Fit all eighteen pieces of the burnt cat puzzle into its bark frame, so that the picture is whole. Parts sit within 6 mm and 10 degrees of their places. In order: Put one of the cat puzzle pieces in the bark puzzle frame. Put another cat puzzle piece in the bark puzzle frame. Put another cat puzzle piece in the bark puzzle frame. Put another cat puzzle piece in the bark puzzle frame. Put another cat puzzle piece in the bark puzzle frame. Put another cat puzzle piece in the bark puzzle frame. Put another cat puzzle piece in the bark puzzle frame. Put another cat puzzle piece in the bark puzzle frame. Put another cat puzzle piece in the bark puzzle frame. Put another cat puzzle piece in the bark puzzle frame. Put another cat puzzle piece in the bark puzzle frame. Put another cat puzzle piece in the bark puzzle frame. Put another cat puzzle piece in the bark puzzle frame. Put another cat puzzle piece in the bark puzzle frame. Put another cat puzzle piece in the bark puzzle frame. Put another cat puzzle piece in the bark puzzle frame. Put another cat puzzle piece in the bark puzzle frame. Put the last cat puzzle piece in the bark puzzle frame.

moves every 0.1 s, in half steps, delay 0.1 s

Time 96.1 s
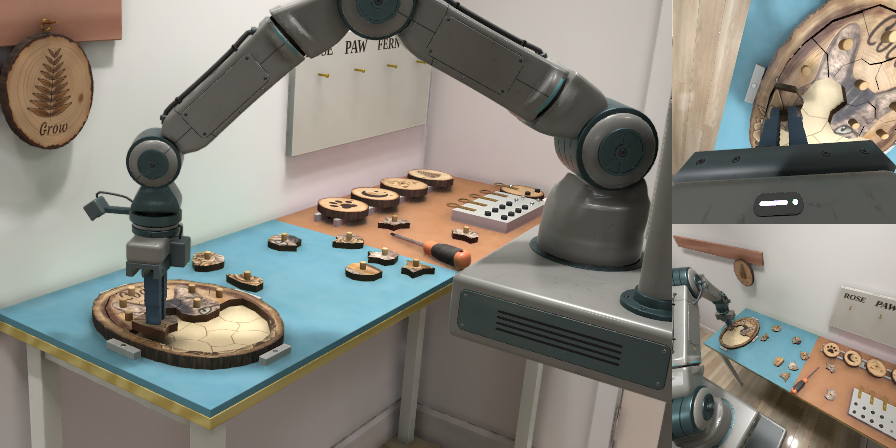C518 R448627537499600500511500599010e517514543

hold
hold
R498500501502502499500
R497502500502504499500
R497506500
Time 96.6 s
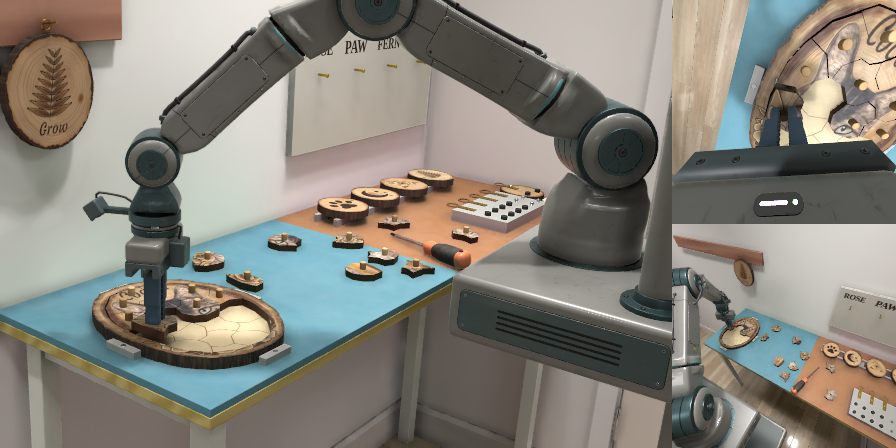C518 R448627537500600501512499599010e517515543

R498508501
R498508501
R500510500
R500510500
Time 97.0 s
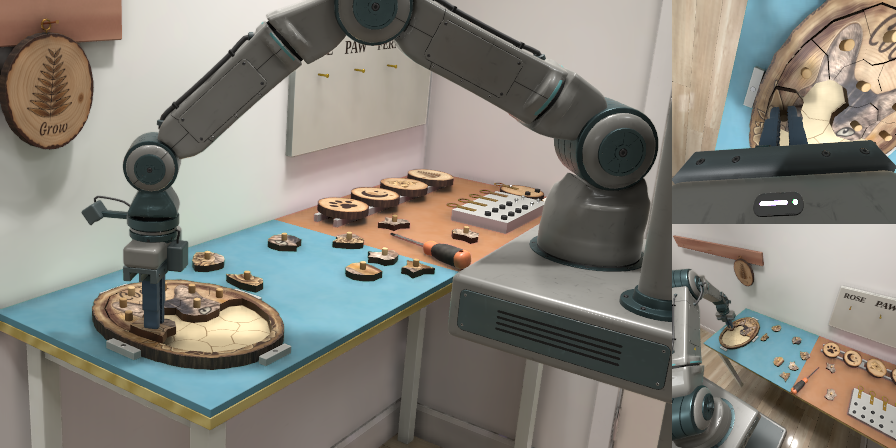C518 R447629537500600501513499599010e516516543

R500510500
R498510501
R498510501
R500506500
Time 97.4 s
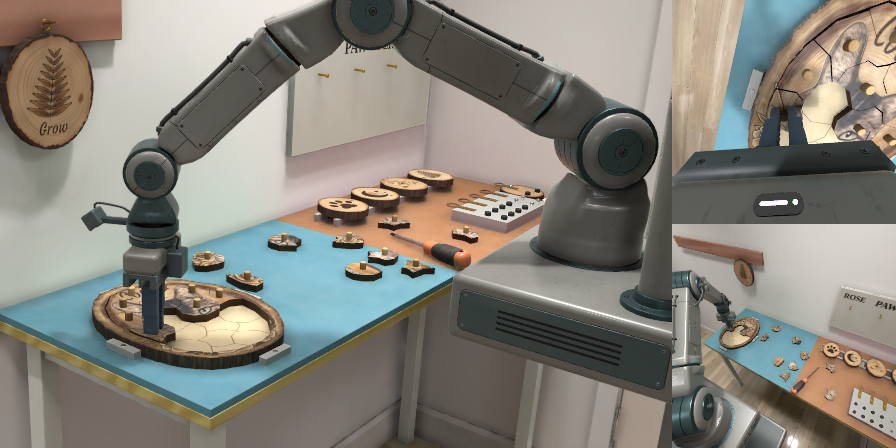C518 R447631537500600501513499599010e516518543

hold
hold
R500502500500500500519
hold
hold
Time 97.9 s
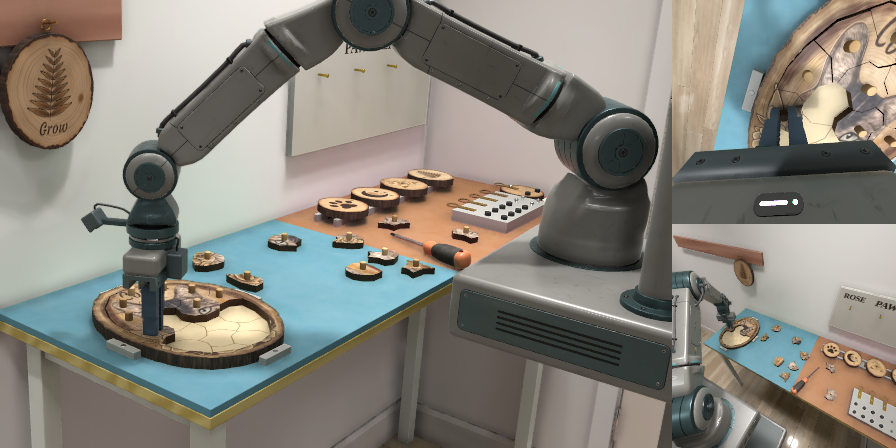C518 R447631537499600501513499599016e515518543

hold
R500496500
R500484500500504500500
R502470506500510500500
R506456518500518500500
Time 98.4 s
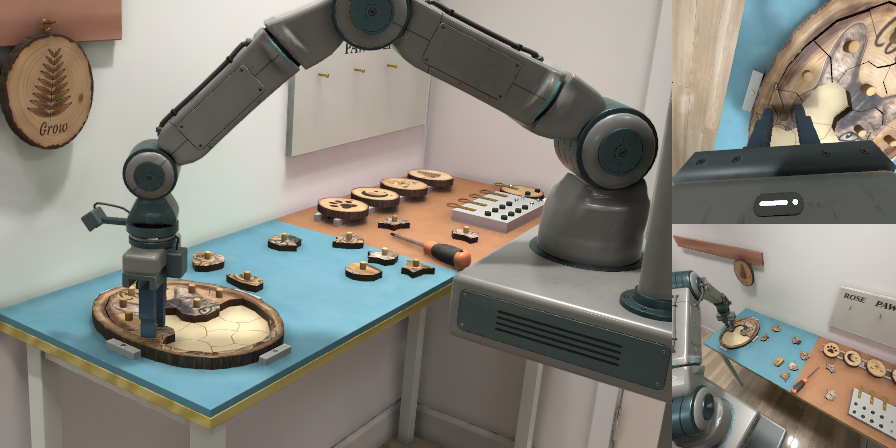C518 R447630537500600501514499599029e516517543

R514454540500522500500
R522464567500522500500
R531480590500522500500
R538492605500522500500
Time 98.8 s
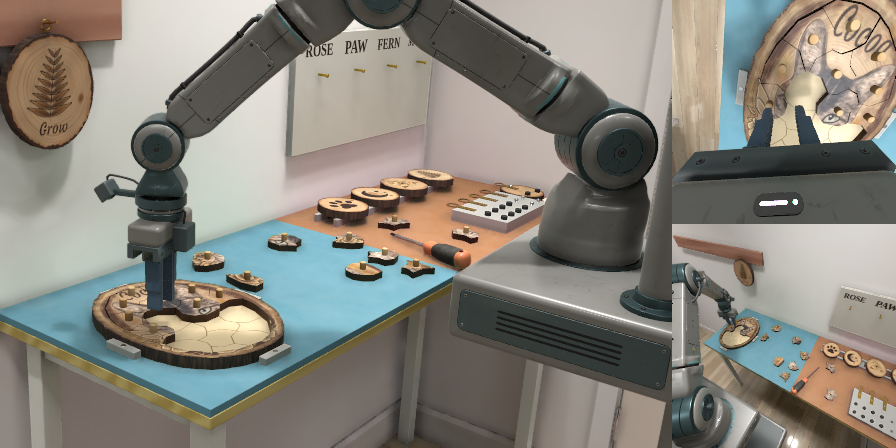C518 R450622545499600501527500596029e519510546

R540496611500522500500
R540498611500522500500
R540500611500522500500
R540500611500524500500
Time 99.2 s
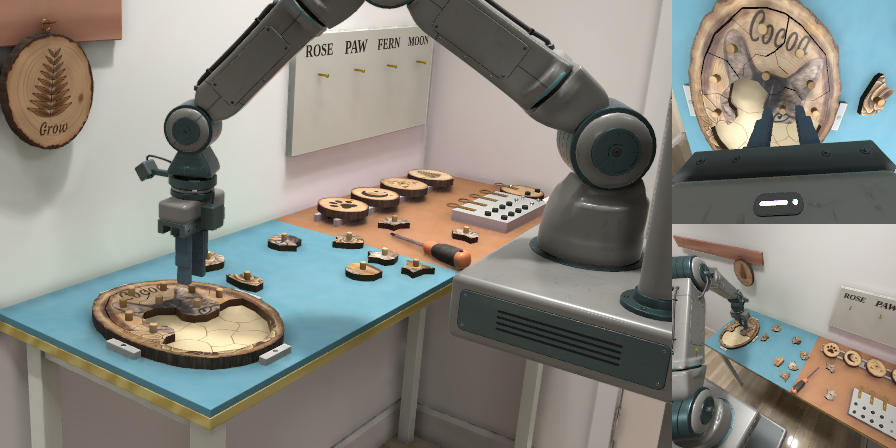C518 R458621566499600501541500591029e523505556

R538500613500524500500
R538500613500522500500
R540500611500522500500
R540500611500522500500
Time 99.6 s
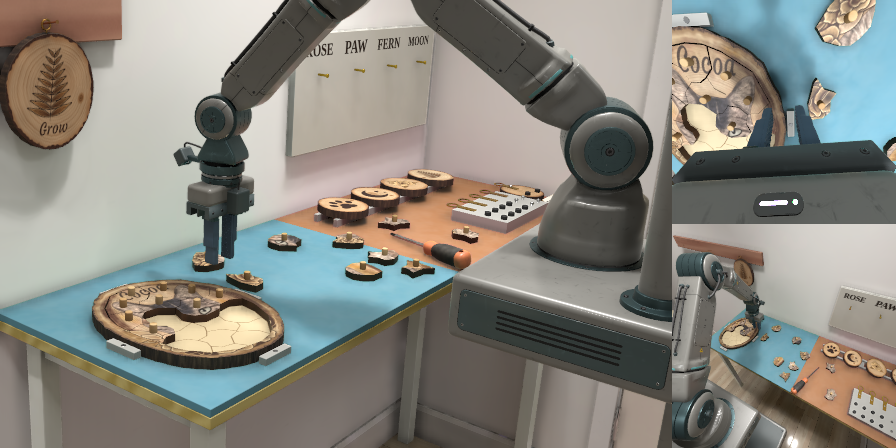C518 R466621589499600501556500583029e526502568

R540500611500522500500
R538500613500522500500
R538500613500522500500
R540500611500522500500
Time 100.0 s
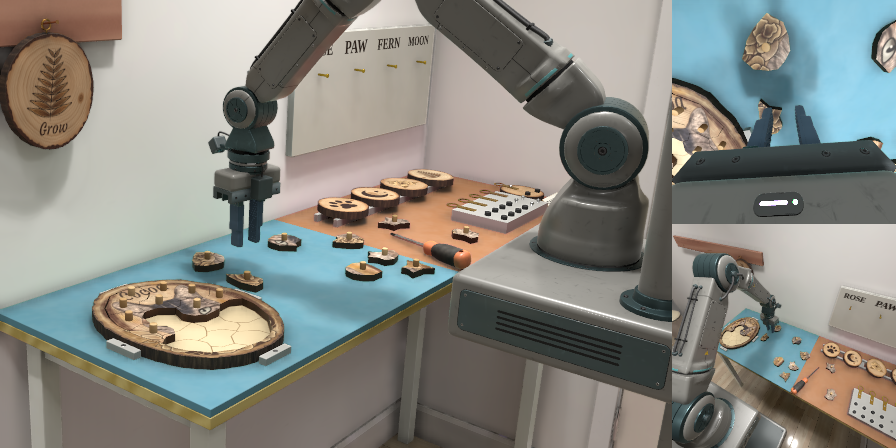C518 R474621612499600500568500574029e529502579

R540502611500524500500
R538504613502524499500
R538512605502522499500
R532524592500522500500
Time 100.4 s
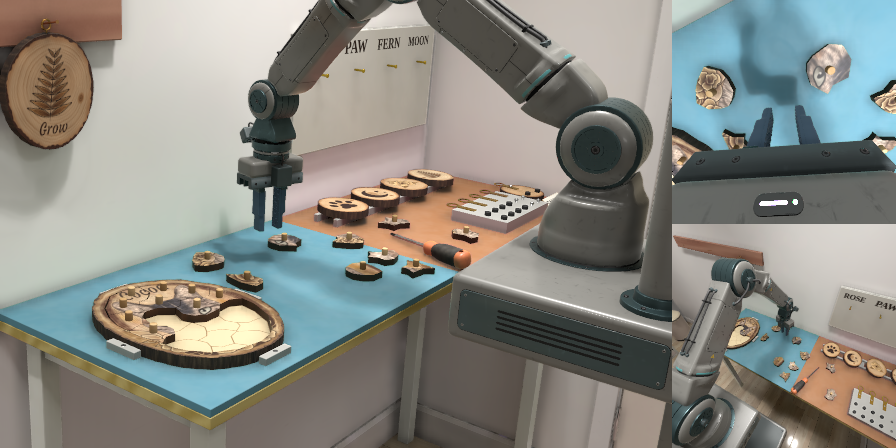C518 R482621634499600501579500561029e532506591

R526538571500522500500
R516544546500522500500
R509542524500520500500
R503530508500516500500
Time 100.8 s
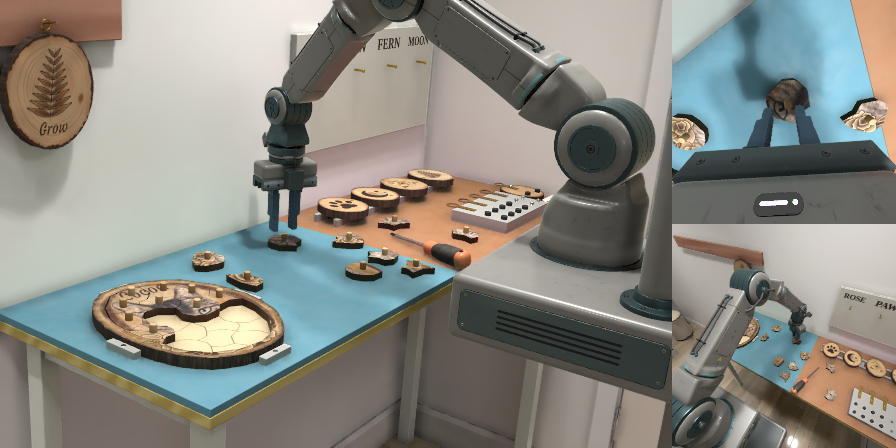C518 R487628649500600500587500549029e533513600

R501518502500512500500
R500508500
R500502500
hold
